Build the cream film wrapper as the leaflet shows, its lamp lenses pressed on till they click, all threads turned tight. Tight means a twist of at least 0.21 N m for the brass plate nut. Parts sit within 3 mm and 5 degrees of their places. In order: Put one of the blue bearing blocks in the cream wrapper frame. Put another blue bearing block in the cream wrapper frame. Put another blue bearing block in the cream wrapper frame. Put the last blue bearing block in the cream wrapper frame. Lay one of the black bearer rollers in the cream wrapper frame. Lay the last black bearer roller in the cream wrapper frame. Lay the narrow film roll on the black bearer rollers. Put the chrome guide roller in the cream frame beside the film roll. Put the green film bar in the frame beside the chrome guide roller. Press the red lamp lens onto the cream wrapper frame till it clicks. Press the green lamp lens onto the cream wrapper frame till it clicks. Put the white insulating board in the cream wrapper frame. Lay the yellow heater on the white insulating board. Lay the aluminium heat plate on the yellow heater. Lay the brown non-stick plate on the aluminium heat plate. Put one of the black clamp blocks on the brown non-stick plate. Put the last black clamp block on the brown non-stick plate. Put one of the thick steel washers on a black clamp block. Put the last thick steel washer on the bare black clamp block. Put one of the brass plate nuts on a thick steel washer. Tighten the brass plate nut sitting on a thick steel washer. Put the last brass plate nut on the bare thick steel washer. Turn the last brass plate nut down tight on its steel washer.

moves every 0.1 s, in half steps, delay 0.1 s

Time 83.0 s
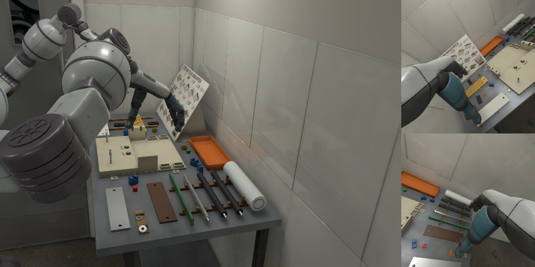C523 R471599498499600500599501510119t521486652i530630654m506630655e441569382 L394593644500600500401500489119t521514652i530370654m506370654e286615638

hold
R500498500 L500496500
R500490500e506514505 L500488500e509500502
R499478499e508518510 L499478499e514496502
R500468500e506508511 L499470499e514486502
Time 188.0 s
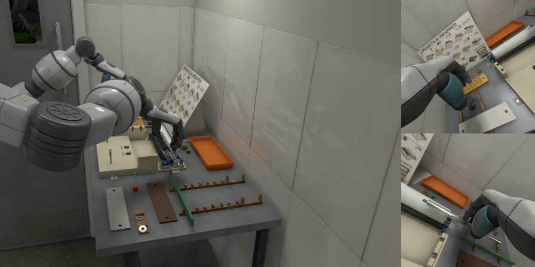C523 R477637545510599503595489529011t521542653i533573655m508574654e432575419 L410626642499600500405499470041t521472653i533411654m509411654e295633610

R439496592502500492500e500518583
R438500591502500492500e496518586
R439500589501500494500e494516587
R439500589501500494500e490514589
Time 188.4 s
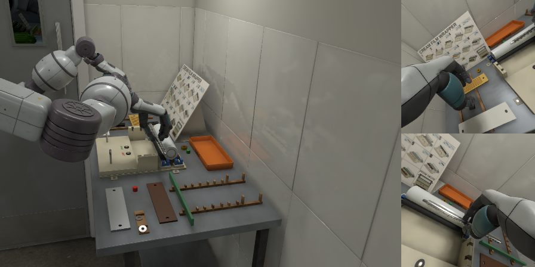C523 R464637566515599504594484529011t521542653i533573655m508574654e432580437 L410626642499600500405499470041t521472653i533411654m509411654e294633610

R442512584501498494500e486520584
R449524575501498494500e482522575
R469536545502500497500e483524545
R490540513e486520515
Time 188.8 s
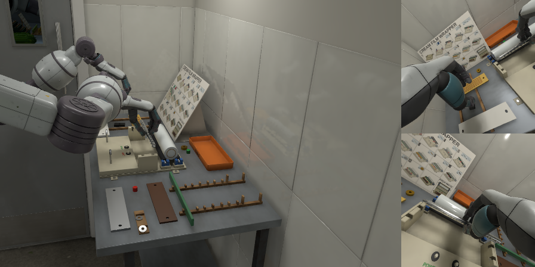C523 R452641583519598505593480529011t521542653i533573655m508574654e429584455 L410626643499600500405499470041t521472653i533411654m509411654e294633610

R502528497
R502508497
hold
hold
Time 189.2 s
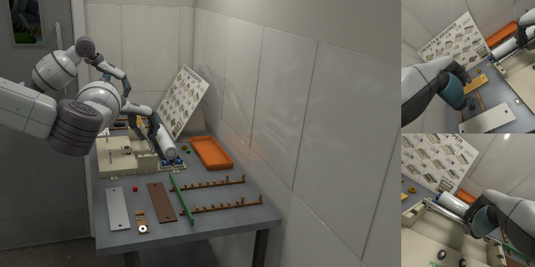C523 R452646583520598506594480529011t521542653i533573655m508574654e427587457 L410626642500600500404499470041t521472653i533411654m509411654e294632610

hold
R499500497502500501500
R499504495
R499506495502500501500
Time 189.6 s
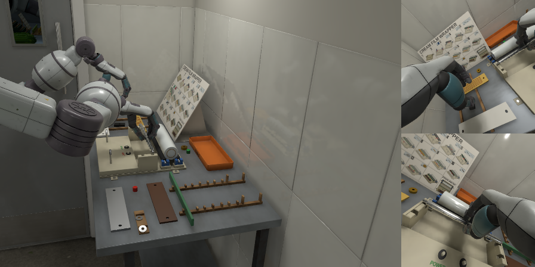C523 R452646583519598506594480529011t521542653i533573655m508574654e427587457 L410626643500600500405499470041t521472653i533411654m509411654e294632610

R499504497
R501504498
R501506498
R499504502
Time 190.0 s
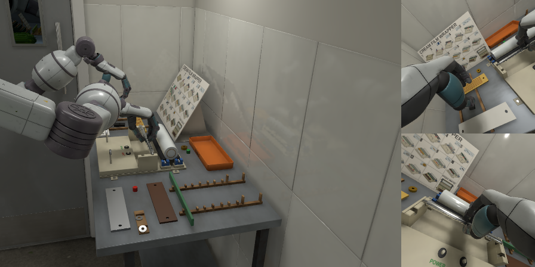C523 R452648582519598507594480529011t521542653i533573655m508574654e426588456 L410626643500600500405499470041t521472653i533411654m509411654e294632610

R497504505
R497502505
R499502502
R499502497
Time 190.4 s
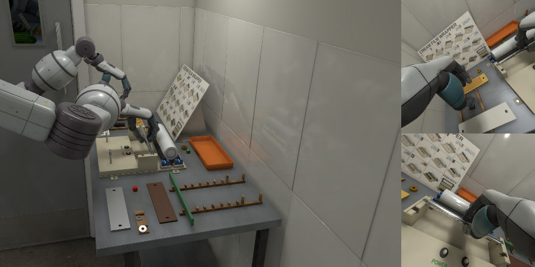C523 R451649583519598507594480529011t521542653i533573655m508573654e426589457 L410626643500600500405499470041t521472653i533411654m509411654e294632610

R500506496
R499506497
R500508500t502514495m500495498
R500508500
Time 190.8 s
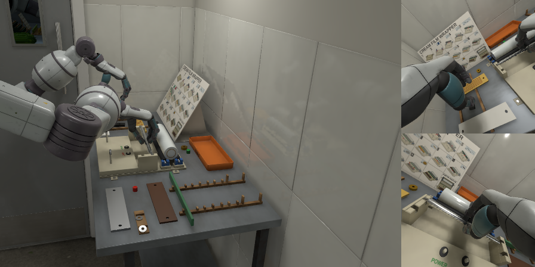C523 R452650583519598507594480529011t521542653i533573655m508573654e426589456 L410626642500600500405499470041t521472653i533411654m509411654e294632610

R498510499
R498508499
R498508499
hold
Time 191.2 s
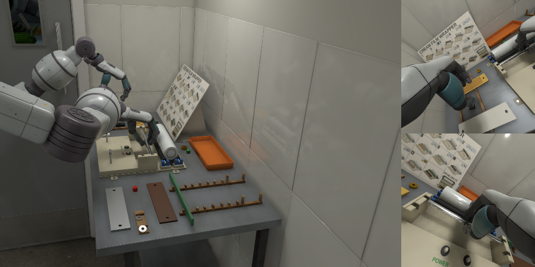C523 R452652583519598507594480529011t522543653i533573655m509574654e425590456 L410626643500600500405499470041t521472653i533411654m509411654e294632610

hold
R500498500
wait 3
R500500500t502511497m500495498
Rt501504499i500497499m500498499
Rt500499500i500501500m500501500
hold
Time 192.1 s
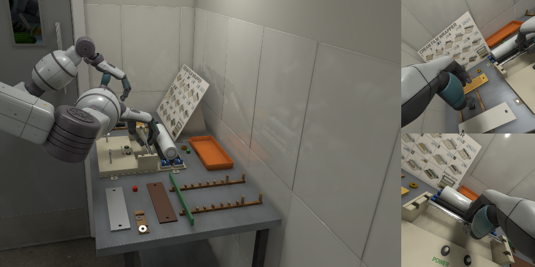C523 R452652583519598507594480529012t522542653i534574655m509574654e425591456 L410626642500600500405499470041t521472653i533411654m509411654e294632610

Ri500501500m500501500
Rt500499500i500501500m500501500
Rt500498500i500502500m500502500
Rt500496500i500504500m500504500
Ri500504500
hold
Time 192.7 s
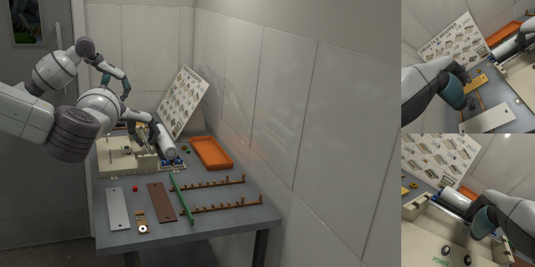C523 R452652583519598507594480529020t521538653i534578655m509579654e425591456 L410626643500600500405499470041t521472653i533411654m509411654e294632610

R500498500
R497474498t500499500
R492446493t500500501i500499499m500499500
R504438473t500502500i500497499e519470472
